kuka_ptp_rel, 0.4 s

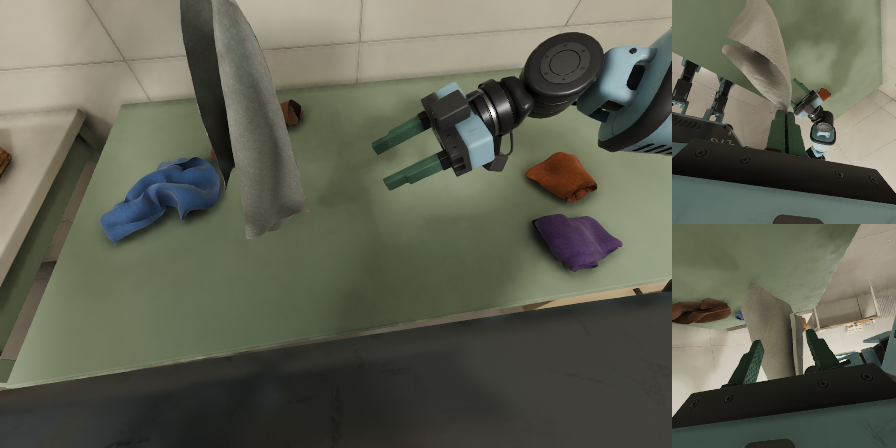R joints 125 61 -103 114 142 -42 115, 456 -122 994, -2 86 -50, -100 -2 0, 60. L joints 128 25 -53 89 111 -102 107, 468 56 1223, -1 -50 -86, 51 -75 43, 2. Torso joints 393. Base. Head -8 58. Camera 187 -10 1282, 52 -7 -85, -14 -99 0

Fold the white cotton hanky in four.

R: PTP_REL {A1 -4.19, A2 -1.86, A3 2.40, A4 -1.43, A5 3.23, A6 0.17, A7 -4.73}
R: GRIP(56.6)
L: PTP_REL {A1 -0.04, A2 0.02, A3 0.00, A4 -0.08, A5 -0.01, A6 -0.01, A7 -0.10}
L: GRIP(0.0)
